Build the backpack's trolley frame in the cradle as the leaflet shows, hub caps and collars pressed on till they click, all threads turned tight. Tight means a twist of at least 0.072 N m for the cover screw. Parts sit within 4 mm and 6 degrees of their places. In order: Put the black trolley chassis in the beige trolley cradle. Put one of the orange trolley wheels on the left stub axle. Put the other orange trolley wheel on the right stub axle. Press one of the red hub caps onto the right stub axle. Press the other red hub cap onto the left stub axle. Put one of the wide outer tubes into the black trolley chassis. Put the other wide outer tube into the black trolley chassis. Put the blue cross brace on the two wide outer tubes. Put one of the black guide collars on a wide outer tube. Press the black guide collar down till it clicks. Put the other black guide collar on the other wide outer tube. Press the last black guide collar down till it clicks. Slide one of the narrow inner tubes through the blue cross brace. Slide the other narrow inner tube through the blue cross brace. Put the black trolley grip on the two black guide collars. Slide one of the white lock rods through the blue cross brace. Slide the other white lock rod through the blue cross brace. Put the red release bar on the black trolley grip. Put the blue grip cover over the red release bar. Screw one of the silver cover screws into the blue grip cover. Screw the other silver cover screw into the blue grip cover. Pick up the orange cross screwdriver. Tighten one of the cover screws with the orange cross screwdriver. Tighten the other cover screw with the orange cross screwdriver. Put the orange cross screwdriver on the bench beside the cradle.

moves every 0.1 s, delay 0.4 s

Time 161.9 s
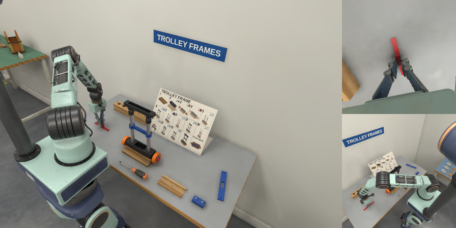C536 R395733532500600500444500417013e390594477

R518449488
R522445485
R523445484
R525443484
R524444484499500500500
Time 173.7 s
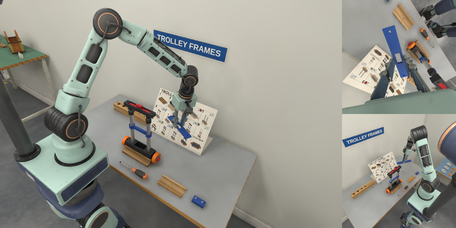C536 R514654458491598515415500447031e449542432

R449475525501485502500
R444487521501485501500
R443500517501486501500
R455511510501490502500
R472515506501494502500
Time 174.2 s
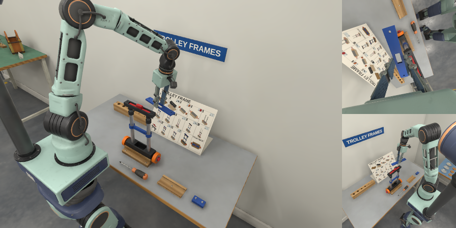C536 R490638470486598512432499427031e432533419

R487511503501497501500
hold
hold
hold
R501502500
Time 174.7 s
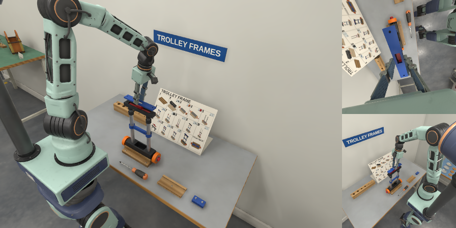C536 R470642474483598511445500416031e426531413

R501505500
R500508500
R500509500
R500510500
R500510500
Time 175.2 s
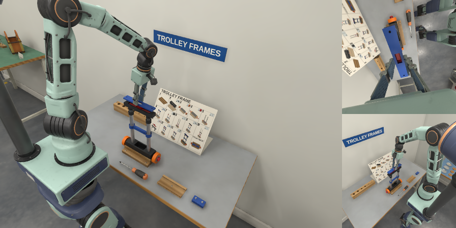C536 R470643474483598511445500417031e427531414

R500506500
hold
hold
R500501500500500500514
hold
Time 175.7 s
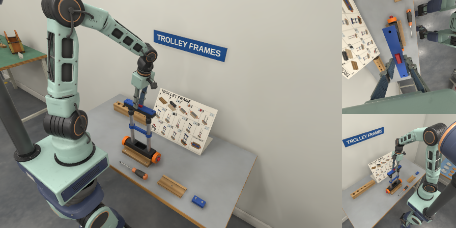C536 R470648474483598511445500417031e428531416

hold
hold
hold
hold
R501483498
R503470491500497500481
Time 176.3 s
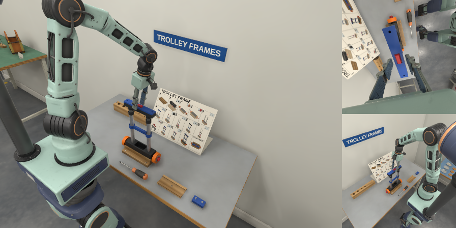C536 R470648474483598511445500417045e428531416

R510478470502483497500
R517497450504469494500
R523510443504462494500
R526518444504460494500
R531527451503459494500
R535533457503459494500
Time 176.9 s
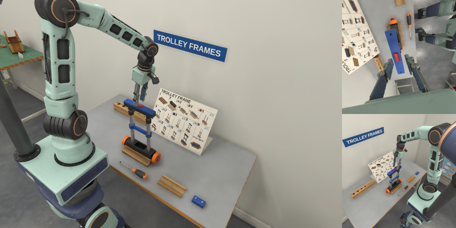C536 R475640462485598511467505406025e426529405

R538538463502459494500
R539540467502460493500
R539542469502460493500
R540543471502459494500
R540543473502459494500
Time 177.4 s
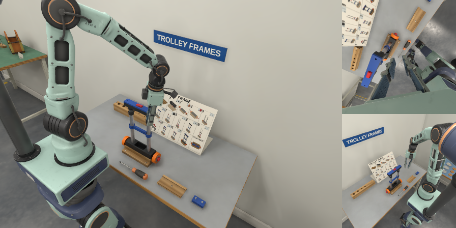C536 R491653439487599509535513407026e435532412

R540544473502459494500
R540544472501459495500e550528496
R540543471501459495500e547530490
R540543471501459495500
R539542471501459495500
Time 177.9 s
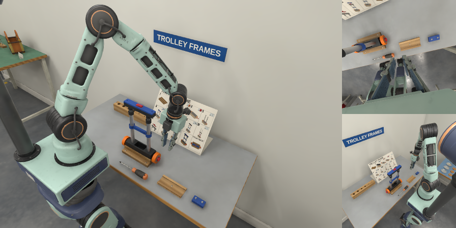C536 R513676424491599505590511458026e462544420

R539542471500459495500
R539542471500459495500
R539542471500459496500
R538541471499461496500
R529537478499473497500
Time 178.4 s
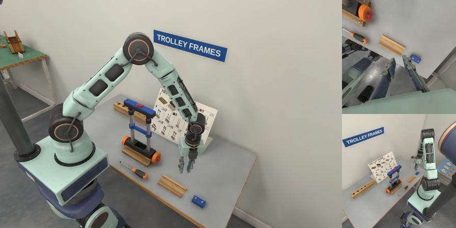C536 R537702407495600502592504540026e487562411

R519529487500486498500
R510516495500494498500
R503505499
hold
hold
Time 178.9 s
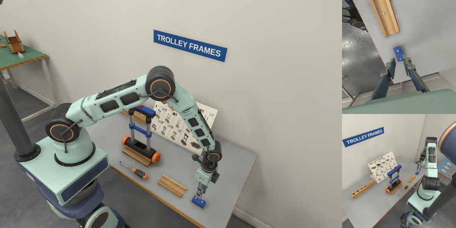C536 R554723394498600500556501583026e501583398

R500505501
R500511501500501499500
R500513501
R501511500
R500509500
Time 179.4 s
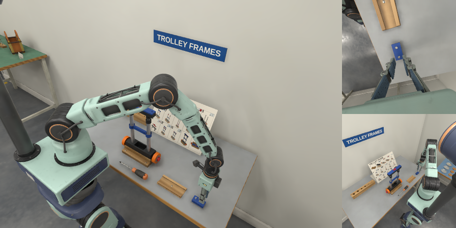C536 R555725394500600500555500584026e502584397

R500507500e502506504
R500504500
hold
R500501500
R500501500500500500474
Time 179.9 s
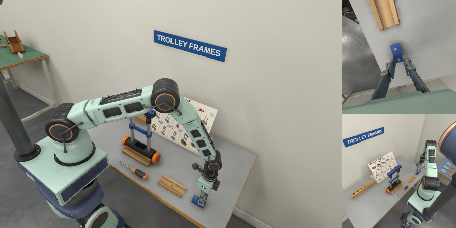C536 R555730394500600500556500583026e503589398

hold
hold
hold
hold
hold
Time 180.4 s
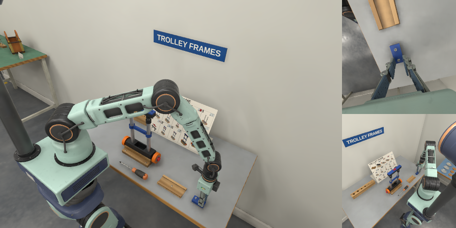C536 R555731394500600500556500583018e503589398

hold
hold
R499484501
R497467503500499500500
R489457512500495500500
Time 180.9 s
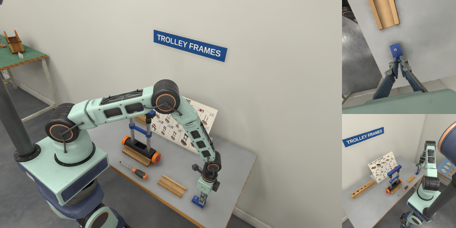C536 R555731394500600500556500583008e503589398

R481455522500491501500
R475454529500488501500
R472454532500487501500
R471454533500486501500
R471454533500486501500e465462516
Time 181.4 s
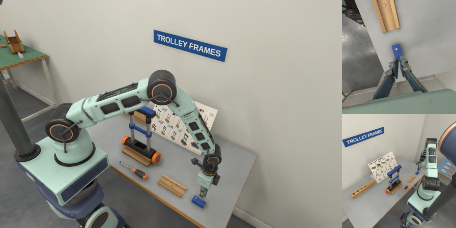C536 R550714399501600500549499587008e496574400

R472455533500486501500
R471455533500486501500
R471455533500486501500
R471456533500486501500
R470456534499486501500
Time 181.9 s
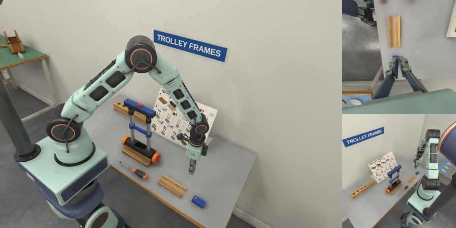C536 R534689416501600500525499597008e477551407

R470457534499487501500
R470458535500487501500
R470459535500486501500
R468461536500486502500
R467462538500486501500
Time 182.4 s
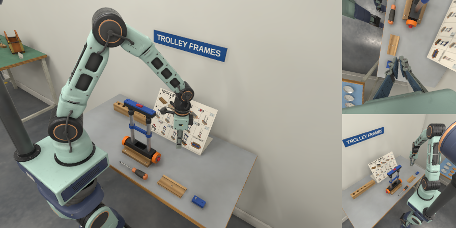C536 R518666432502600499502501600008e454537408

R465468540500486501500
R465476540501487501500
R472493532501491501500
R481506522500494501500
R491509511
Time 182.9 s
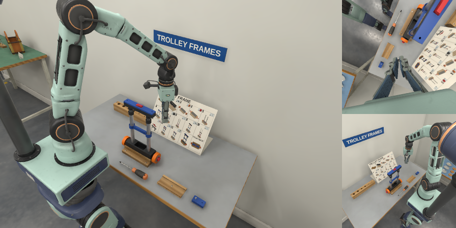C536 R500645451501600499476501597008e436531406

hold
R500500500501500500500
hold
hold
R500502500
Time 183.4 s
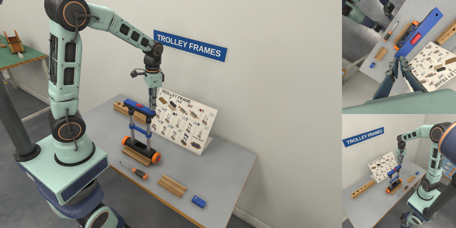C536 R488643463500600499464501593008e434531407

R500503500
R500505500
R500507500
R500505500
hold
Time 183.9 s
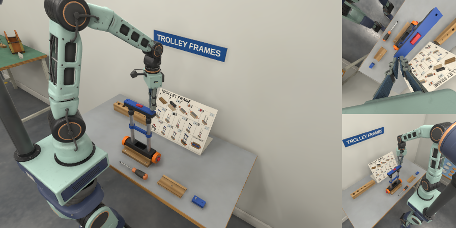C536 R488643463500600500464500593008e434531407

hold
hold
R499503499
R499506499500504500500
R500504500501524500500
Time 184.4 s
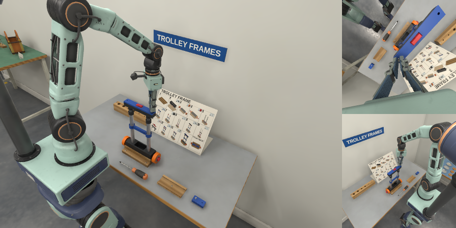C536 R488645463500600500464500593008e435531408

R500501501501545501500
R500501500500556501500
R500500500500557500500
R500500500500557500500
R500500500500557500500
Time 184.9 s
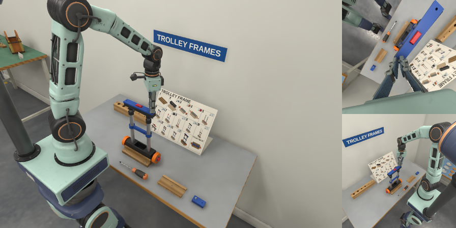C536 R488647462500600500488500599008e435531408

R500500500500558501500
R500500500501558501500
R500500500500557500500
R500500500500557500500
R500500501500557500500
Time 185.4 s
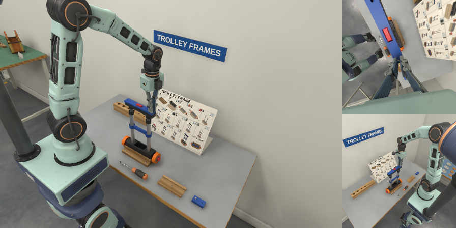C536 R488647462500600500582500558008e435531409

R500500500501557500500
R500500500501557501500
R499500500501557501500
R500500500500557501500
R500500500500557500500
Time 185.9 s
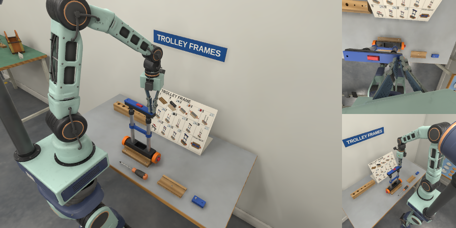C536 R488647462501600500584499445008e433531410

R500500500500558500500
R500500500500558500500
R500500500501557501500
R500500501501557500500
R500500500500557500500
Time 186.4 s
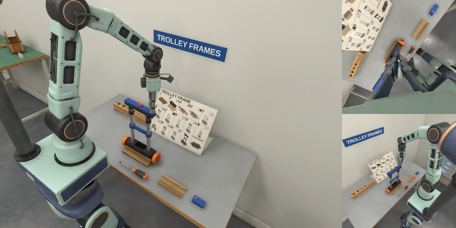C536 R488647462500600500491500400008e433531411

R500500500500557500500
R500500500500557500500
R500500500500557500500
R500500500500558500500
R500500500501553500500
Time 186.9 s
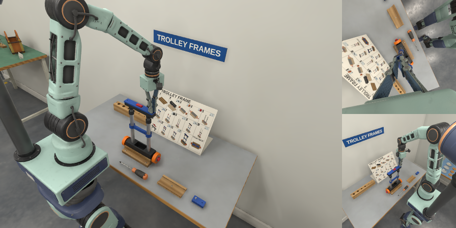C536 R488647462500600500413500452008e432531412

R500500500501533500500
R500500500500512500500
hold
hold
R500499500500500500510
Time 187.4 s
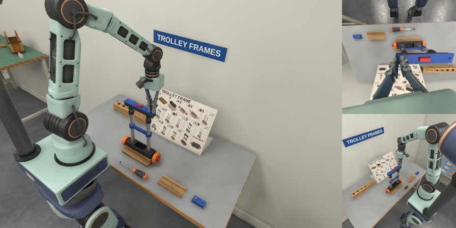C536 R488647462501600500414500550008e431531413

R500499500500500500508
hold
hold
hold
hold
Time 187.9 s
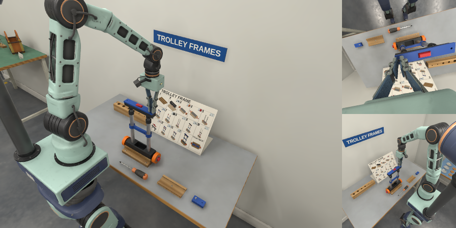C536 R488647462500600500415500552016e431531413

hold
R504486496500499500510
R511476490500497500500
R523490476500489500500
R533514464500480500500
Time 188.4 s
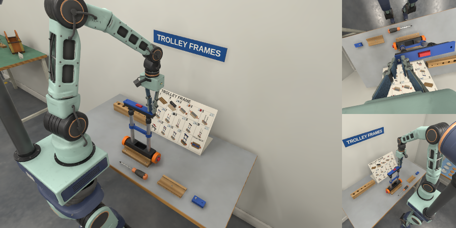C536 R488647462500600500415500552016e431531413

R534534461500477501500
R529543462500476500500
R526547465500476499500
R526548466499476499500
R528548466499476499500
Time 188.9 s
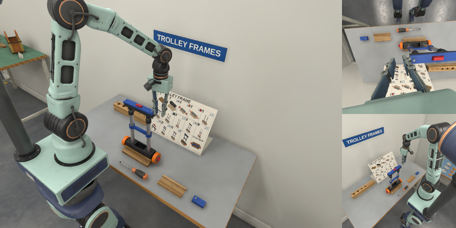C536 R503651447499600500403499525026e436532413

R528546467500476499500
R528546466500475499500
R529546467500475499500
R529546467500476499500
R529546467500476499500
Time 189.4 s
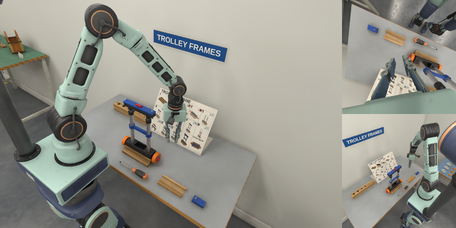C536 R518677429499600500402499479026e457541419

R529547466500475499500
R529546466500476499500
R529546467500476499500
R528544469501477499500
R521540475500483499500
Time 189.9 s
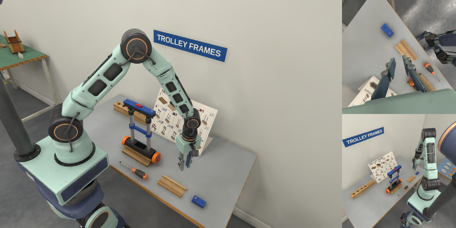C536 R533700413499600500419499442026e483558411

R514531484500490499500
R507516495500495499500
R502505499
hold
R500499500
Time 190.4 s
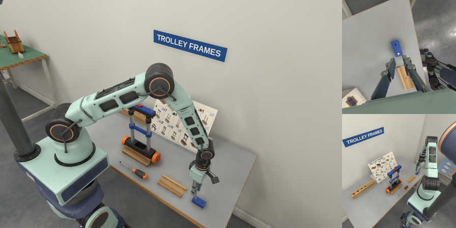C536 R547723399499600501444500417026e499579399

hold
hold
R500505500
R500510500
R500512500
R500512500
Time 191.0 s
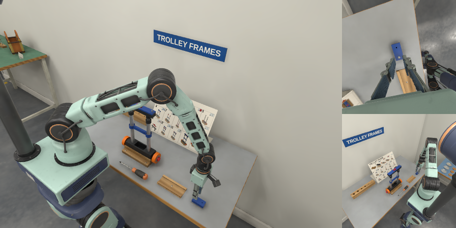C536 R547724399500600501445500417026e500580399

R500509500e503507498
R500507500e502505498
R500504500499500499500e502504499
R500502500e500500500
R500500500500500500500
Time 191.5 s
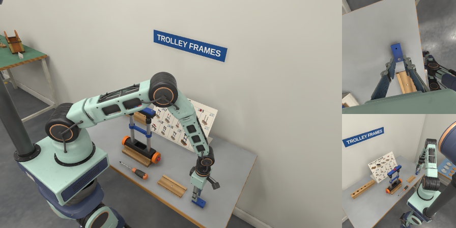C536 R547729399500600501445500417026e501584398

hold
hold
R500500501500500500474
hold
R500500500
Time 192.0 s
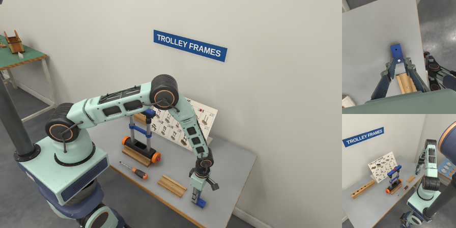C536 R547731399500600500445500417026e502585398

hold
hold
hold
hold
hold
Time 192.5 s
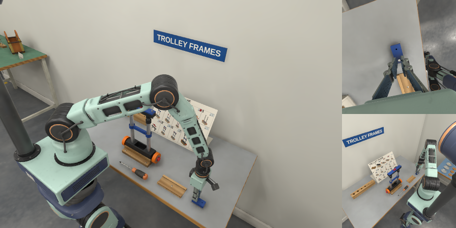C536 R547731399500600500445500417008e502585398

R499484500
R497467502500497500500
R490458508500485500500
R482457514500471501500
R476457517500461501500
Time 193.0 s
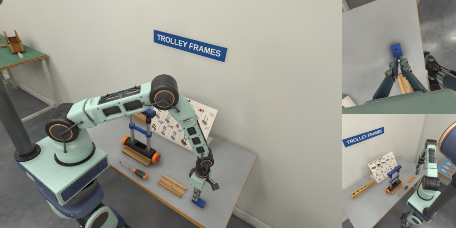C536 R547730399500600500445500417008e501583398

R474458518500458501500
R474459519500458501500
R475459519500457501500
R474458519500456501500
R474458519500457501500
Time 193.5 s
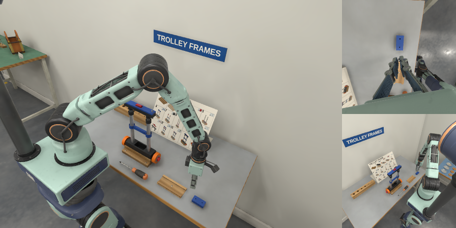C536 R538707405501600500488500401008e488562397

R474459520500458501500
R474460521500457501500
R474460522499457501500
R475461523500458501500
R475462526500458501500
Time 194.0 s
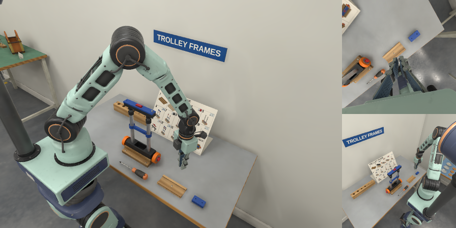C536 R524684415501600500564499423008e470544393

R475463527500457501500
R475465529500457501500
R476465531500457501500e472491504
R476468534500458502500e476493505
R477470537500457502500
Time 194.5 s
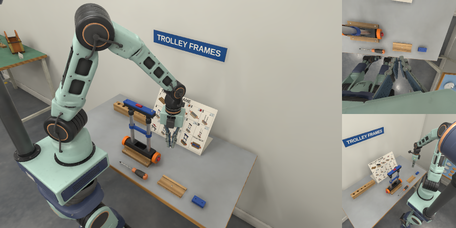C536 R509662427501600500600499495008e449534393

R477473540501457501500
R477477542501458501500
R475480543500457501500
R473484542500457501500
R470488541501457501500
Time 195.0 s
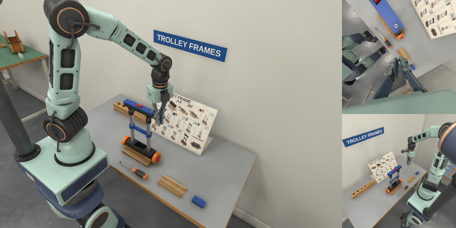C536 R495644444501600499572500569008e435530396

R467492540501457501500e508501502
R464499538500457500500e514503502
R462504534500458500500e518504503
R460508532501458501500
R460510530501459501500
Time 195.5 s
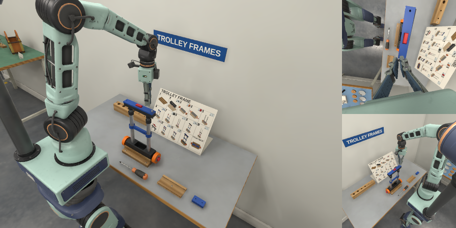C536 R479635466500600500498501600008e435530399

R470515523500470501500
R480517516500481501500
R490512507501492501500
R497504502501498500500
hold
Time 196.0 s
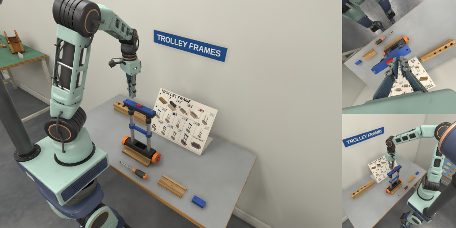C536 R457639483501600500428501570008e447533404

hold
hold
R500500499
R499500498
R498500497500500501500
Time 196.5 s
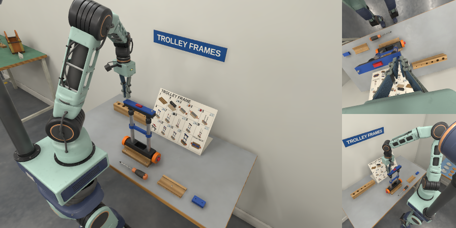C536 R453643486500600500421500561008e450535406

R498501497
R499502498
R500504500
R500506500
R500506500
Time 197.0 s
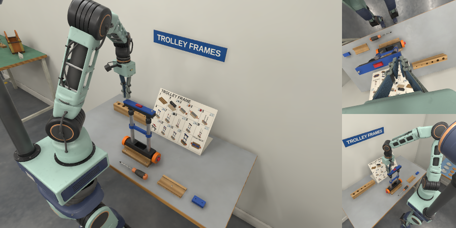C536 R453643485500600500421500561008e449534405

R500503500
R500501500
hold
hold
R500501501
